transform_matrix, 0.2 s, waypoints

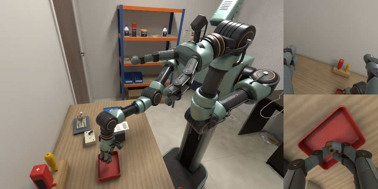R 656 -112 72, 7 4 -100, 87 49 8, 5, tips 0 -12 146, 12 10 147, -12 11 147. L 632 117 608, 92 -24 -30, -22 -97 12, 126, tips 0 75 145, 12 -74 147, -12 -74 147. Base. Camera 827 312 724, -56 -64 -52, -77 64 5
right matrix: -0.493 0.868 0.066 0.656 0.870 0.491 0.040 -0.112 0.002 0.077 -0.997 0.072; gripper: 0.005; thumb: 0.000 -0.012 0.146; index: 0.012 0.010 0.147; middle: -0.012 0.011 0.147
left matrix: 0.323 -0.215 0.922 0.632 0.043 -0.969 -0.242 0.117 0.945 0.117 -0.304 0.608; gripper: 0.126; thumb: 0.000 0.075 0.145; index: 0.012 -0.074 0.147; middle: -0.012 -0.074 0.147
base: 0.000 0.000 0.000

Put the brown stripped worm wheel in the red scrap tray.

right matrix: -0.491 0.869 0.061 0.657 0.871 0.490 0.037 -0.112 0.002 0.072 -0.997 0.072; gripper: 0.000; thumb: 0.000 -0.005 0.143; index: 0.012 0.004 0.144; middle: -0.012 0.006 0.145
left matrix: 0.326 -0.215 0.921 0.635 0.044 -0.969 -0.242 0.118 0.945 0.119 -0.306 0.606
